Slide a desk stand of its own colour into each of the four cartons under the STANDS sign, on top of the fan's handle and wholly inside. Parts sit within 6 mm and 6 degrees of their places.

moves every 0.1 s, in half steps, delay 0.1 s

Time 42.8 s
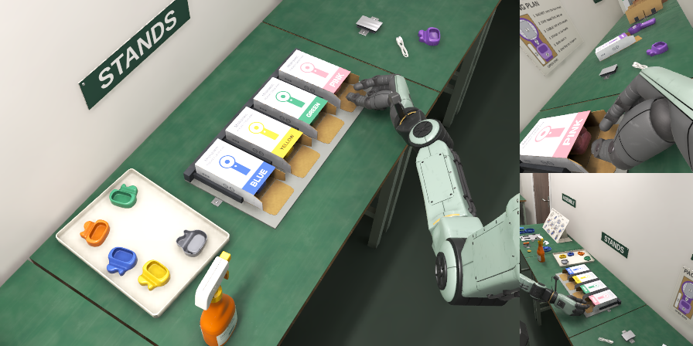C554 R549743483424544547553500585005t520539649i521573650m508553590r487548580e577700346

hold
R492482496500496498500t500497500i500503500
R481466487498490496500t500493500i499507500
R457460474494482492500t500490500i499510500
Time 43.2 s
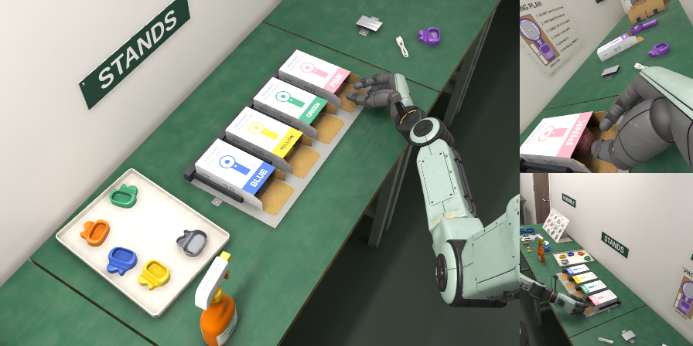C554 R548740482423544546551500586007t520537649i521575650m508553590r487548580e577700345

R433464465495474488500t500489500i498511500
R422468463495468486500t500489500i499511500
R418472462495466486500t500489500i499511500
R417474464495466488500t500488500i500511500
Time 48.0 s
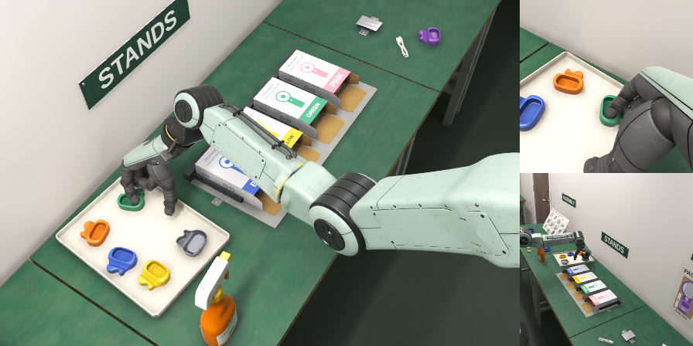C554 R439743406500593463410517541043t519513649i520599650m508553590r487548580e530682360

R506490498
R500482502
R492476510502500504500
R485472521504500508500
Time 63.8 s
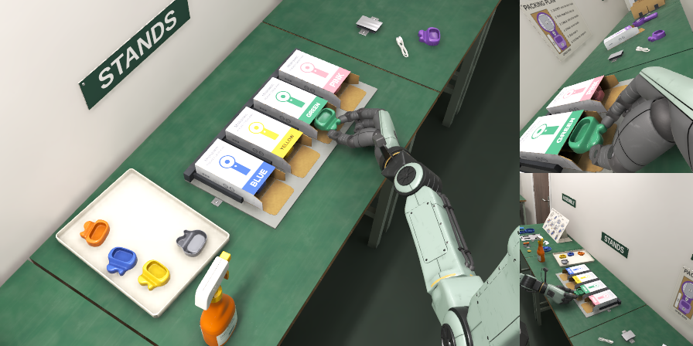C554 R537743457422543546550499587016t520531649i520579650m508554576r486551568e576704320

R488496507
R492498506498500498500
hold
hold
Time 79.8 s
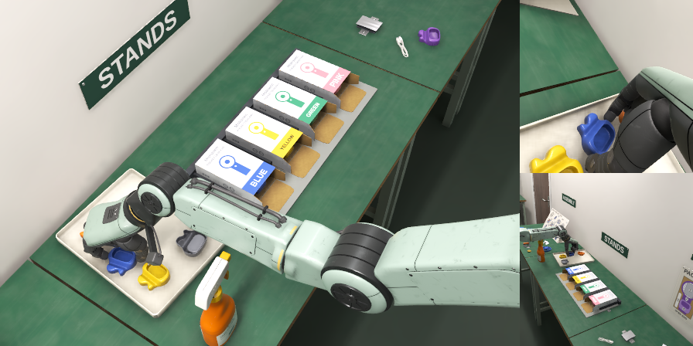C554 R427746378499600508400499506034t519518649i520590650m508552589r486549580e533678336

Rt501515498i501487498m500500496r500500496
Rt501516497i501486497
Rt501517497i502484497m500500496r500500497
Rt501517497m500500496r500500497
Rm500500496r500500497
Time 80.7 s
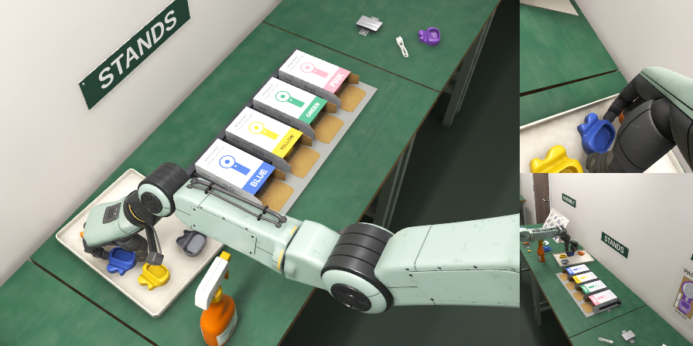C554 R427745378499600508400499506031t519520649i520589650m508553580r486549572e533678336

R519466523500486500500
R528468539500478500500m500501498r500501497
R538472552500470500500
R543478558498466500500
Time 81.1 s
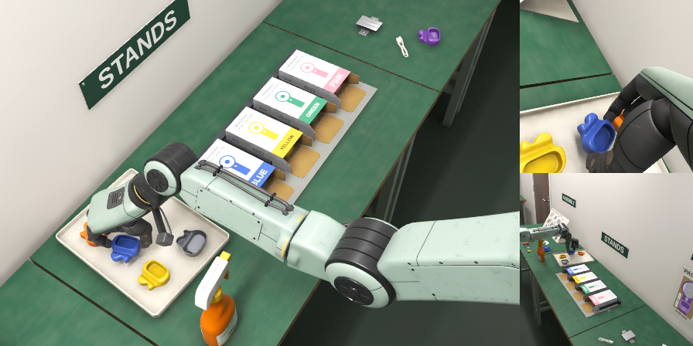C554 R430739383498600509400499496032t519520649i520589650m508553577r486551569e535678339

R545484558498466500500
R548488556498466500500
R550488554500466498500
R556486553500466498500
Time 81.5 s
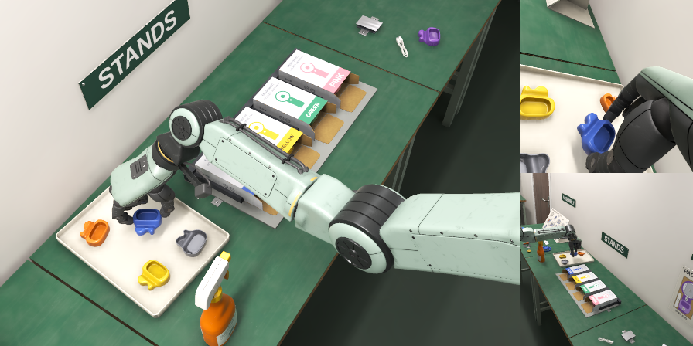C554 R440735395496600507404498470032t519520649i520589650m508554576r486551567e536673350

R562486547498466500500
R566488543498466500500
R572488539500466498500
R579488534500466498500
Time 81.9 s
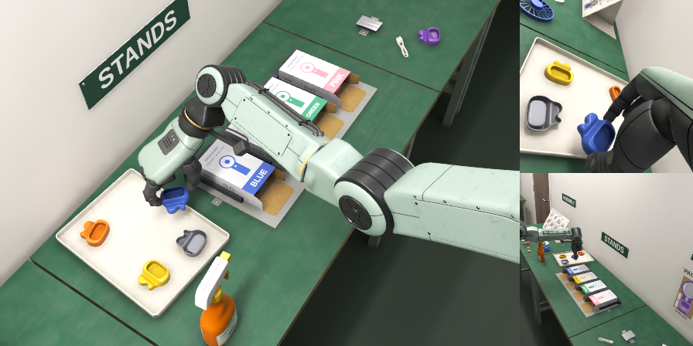C554 R453732406494600506416498447032t519520649i520589650m508554576r486551567e539666361

R583488530500466498500
R587490526500466498500
R591492524498466498500
R593496524498466496500
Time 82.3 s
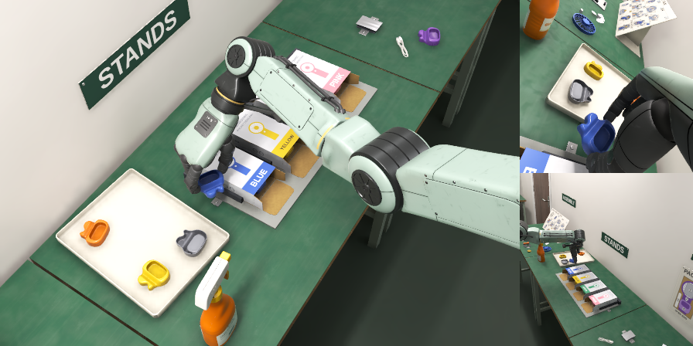C554 R471729413492600505432498426032t519520649i520589650m508554576r486551567e544664368

R593502524500466496500
R577510519500472498500
R554520512500482498500
R528524505500490496500
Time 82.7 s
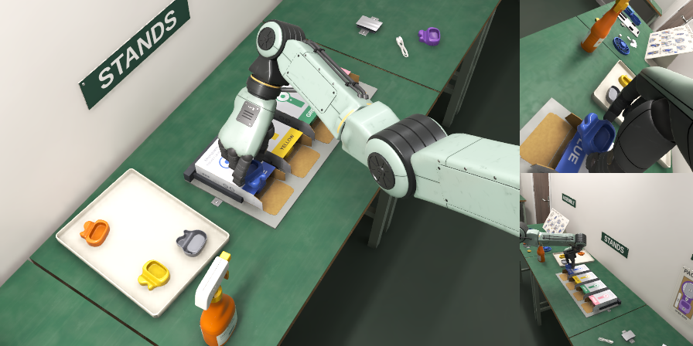C554 R490730418491600503452498412032t519520649i520589650m508554576r486551567e550663373

R512522503
R502516500500498498500
R500512498
R500506500
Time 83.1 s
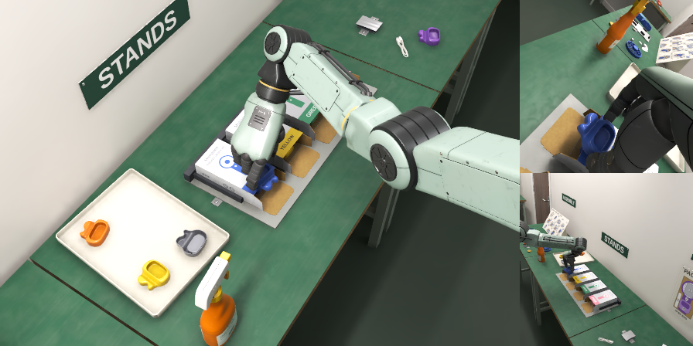C554 R494734419492600502456499410032t519520649i520589650m508554576r486551567e550661375

hold
hold
Rt501513498i501488498r500501500
Rt500504500i500496500
Rt500499500i500501500r500499500
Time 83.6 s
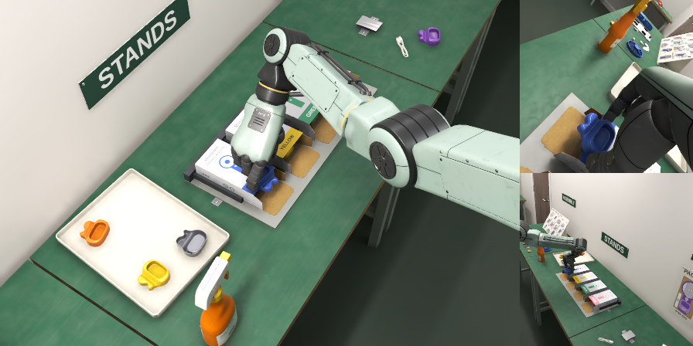C554 R494735419493600502457499410032t519520649i520589650m508554576r486551567e550661375

Rr500499500
Rt500499500i500501500
hold
Rt500497500i500503500
Rt500496500i500504500
Rt500497500m500500501r500500501
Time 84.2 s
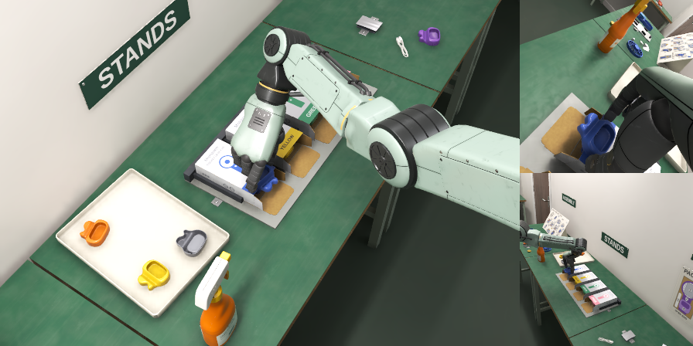C554 R494735419493600502457499410037t519517649i519593650m508554576r486551567e550661375

Rt500499500m500499506r500499506
R500498500t500501500i500501500m500500507r500497507
R500490500500504500500m500500507r500498508
R500484500500508498500m500500507r500499506
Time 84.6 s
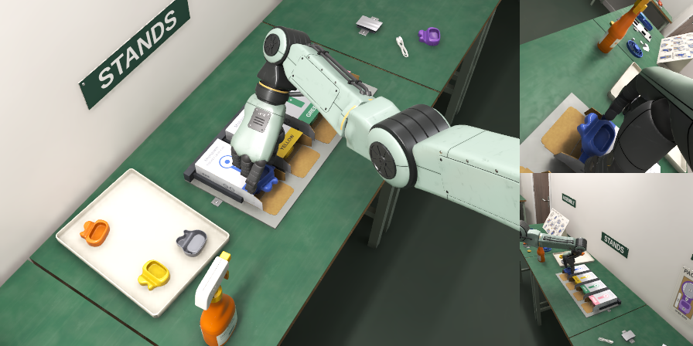C554 R494735419493600502456499410040t519515649i519595650m508553582r487548573e550661375

R500484498498514496500m500499506r500500505
R500488498496520496500
R500490498496528494500m500500502
R500494498494534494500
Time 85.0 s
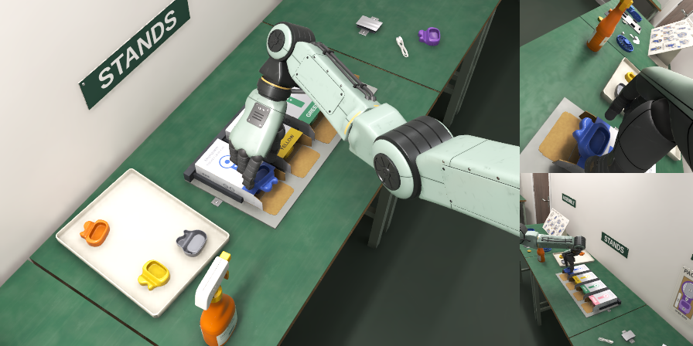C554 R494731418496600502445499416039t519516649i519596650m508552589r487548579e552665373

R502496498494538494500
R502496500494538494500
R500498500492536494500
R500500500492536494500
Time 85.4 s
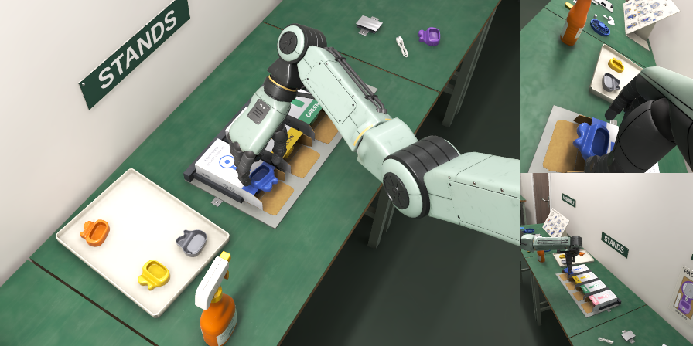C554 R494730418501600497424499435039t519516649i519596650m508552589r486548579e556671369

R502500500492536496500
R504500498492536496500
R504498498492536496500
R502498500492536498500
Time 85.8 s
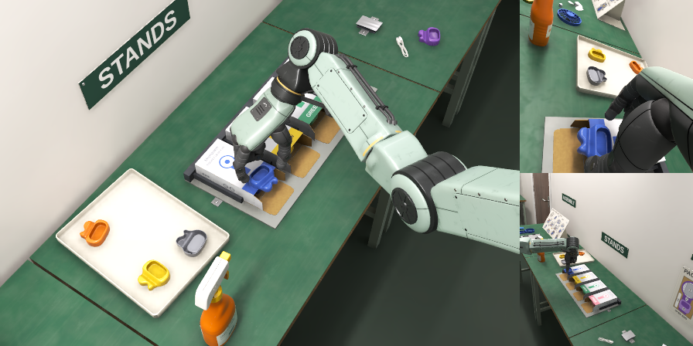C554 R495730418504599490409499459039t519516649i519596650m508552589r486548579e559676365

R502500500492536498500
R502500500492536498500
R504500500492536498500
R504500500492536500500
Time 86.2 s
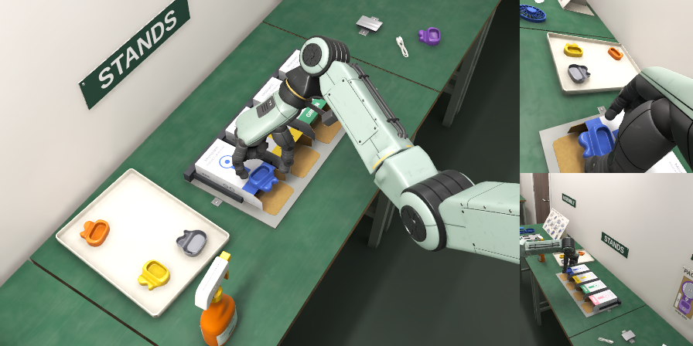C554 R495730417502599483401500486039t519516649i519596650m508552589r486548579e563681361

R504500500492536500500
R504500498490536500500
R504498498492536502500
R506500498492536502500
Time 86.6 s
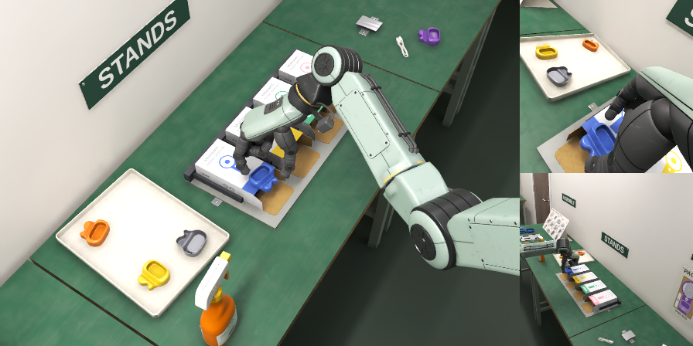C554 R496730417497597476401500514039t519516649i519596650m508552589r486548579e567686356

R506500498492536502500
R504500500492536504500
R504500498492536504500
R506500498492536504500
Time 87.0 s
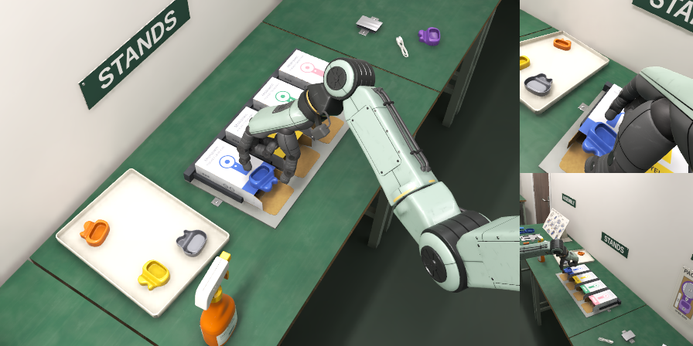C554 R497730417487595472409500541039t519516649i519596650m508552589r486548579e571691349

R506500498494536504500
R506500496494536506500
R506500496494538506500
R504500496494538506500
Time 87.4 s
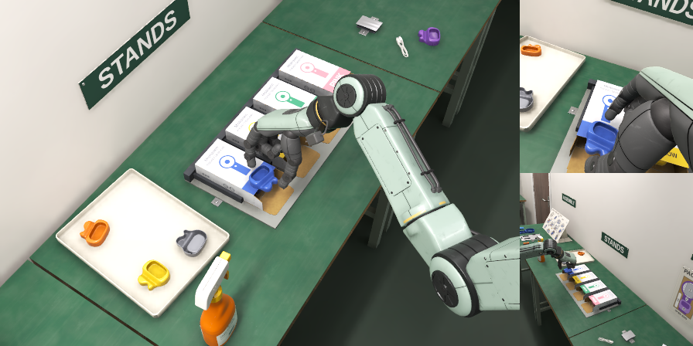C554 R498729416476593472424500565039t519516649i519596650m508552589r486548579e574695342

R504500496494536506500
R506500496494536508500
R506500496496536508500
R506500494496536508500
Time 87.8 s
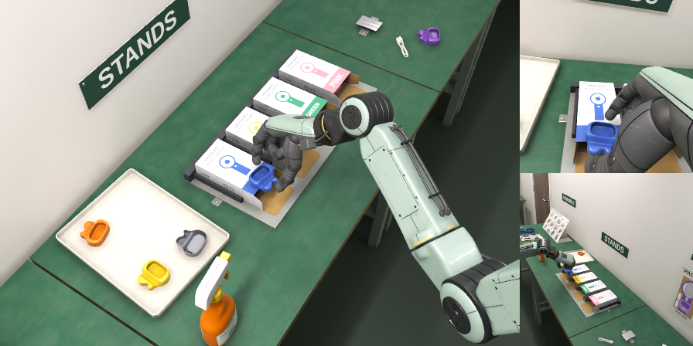C554 R498729416464590476445500584039t519516649i519596650m508552589r486548579e578699333

R504500494496536508500
R504502494498536508500
R504502494498536508500
R506500494498536508500
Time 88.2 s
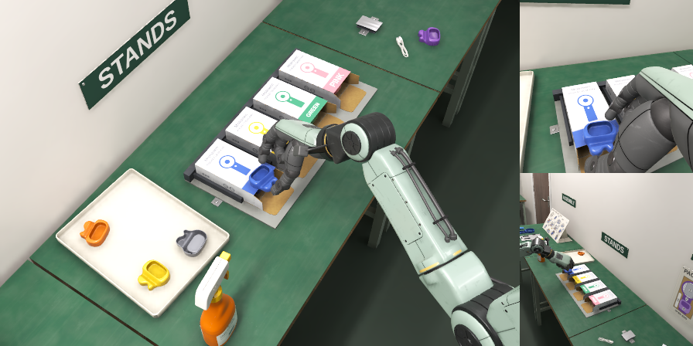C554 R499729415453587485470500595039t519516649i519596650m508552589r486548579e581701325

R504498494498536508500
R504500494500538508500
R504502492500538510500
R502500492502536510500
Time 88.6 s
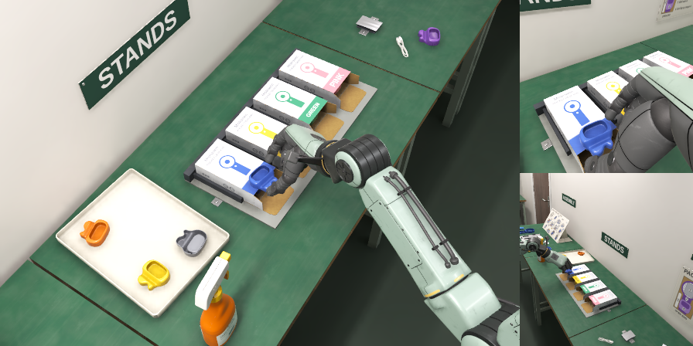C554 R500729414445584499498500600039t519516649i519596650m508552589r486548579e584703317

R502500492502536508500
R502500494502536508500
R502502494502536508500
R502502492502536508500
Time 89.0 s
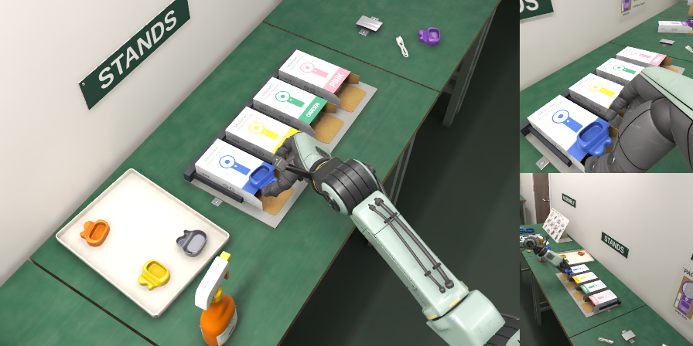C554 R501729414441580516526500597039t519516649i519596650m508552589r486548579e586704312

R500504492504538508500
R500506492504538508500
R500512492504536508500
R500518494506534508500
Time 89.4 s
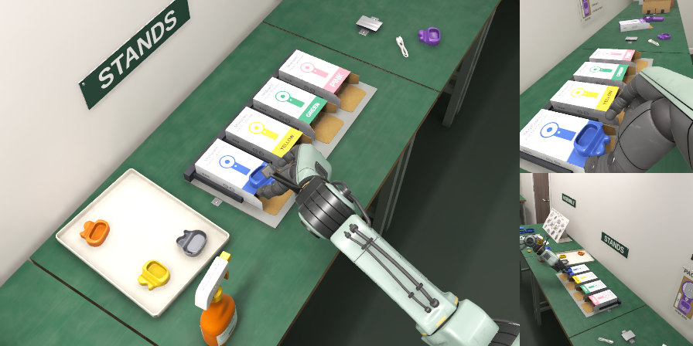C554 R501729413444575534552500585039t519516649i519596650m508552589r486548579e585704310

R498530496504526506500
R498536498502516502500
R500524498
hold
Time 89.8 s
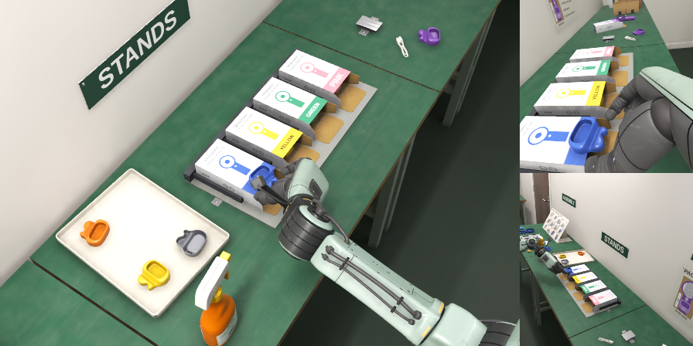C554 R501736412448572546566500575039t519516649i519596650m508552589r486548579e583704311

hold
hold
R500502502508500510500t500502500i500498500
R500504502515500519500t500505500i500495500
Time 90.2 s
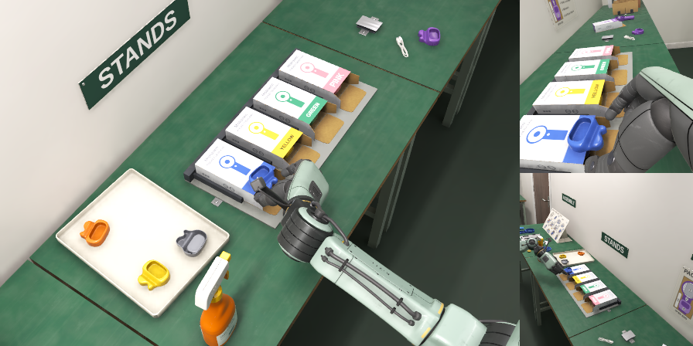C554 R501736412447571546566500576039t519516649i519596650m508552589r486548579e583704311

R502506500519500521500
R500506498517500521500t500505500i500495500
R500508498513500517500t500504500
R500508500511500513500i500496500
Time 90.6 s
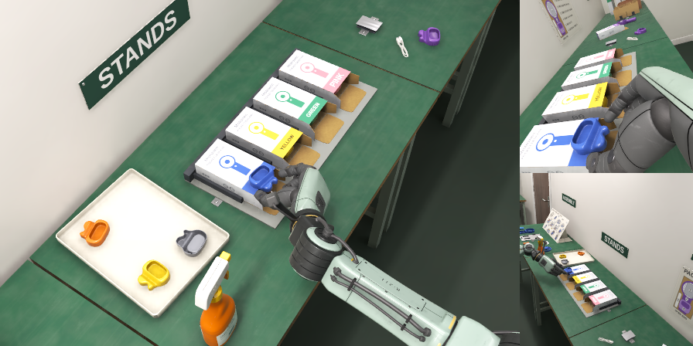C554 R501737413437556554566501575031t519521649i520590650m508552589r486548579e588704307

R500508500508500508500t500499500i500499500
R502510498t500501500i500499500
Ri500501500
R500502500
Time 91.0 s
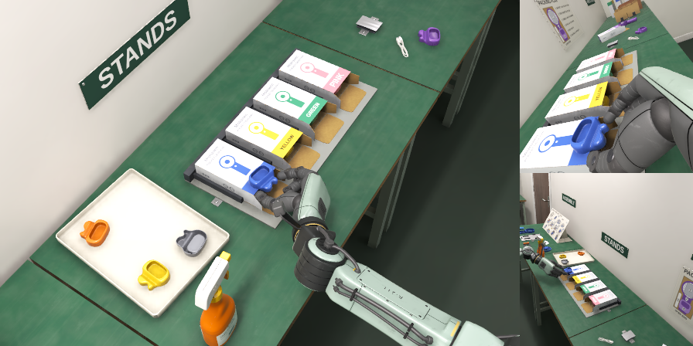C554 R501738413435551556566500576028t520523649i520588650m508552589r486548579e589704306

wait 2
Rt500502500i500498500
Rt500505500i500495500
Rt500505500
Rt500505500i500495500
